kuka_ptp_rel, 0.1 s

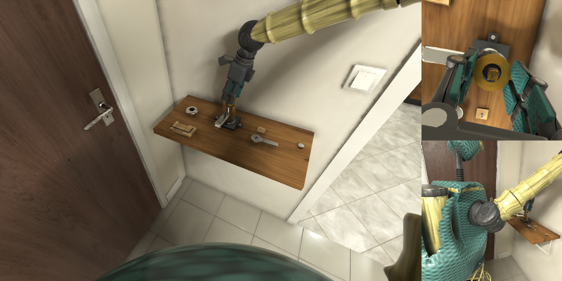R joints 134 29 37 102 -51 -48 -11, 783 -135 148, 13 18 -97, 81 -59 0, 46. Torso joints 599. Base. Head -4 47. Camera 130 -6 587, 68 -5 -73, -7 -100 0

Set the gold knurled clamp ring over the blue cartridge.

PTP_REL {A1 -0.23, A2 -0.02, A3 -0.15, A4 -0.02, A5 -0.11, A6 0.28, A7 -0.05}
GRIP(36.6)
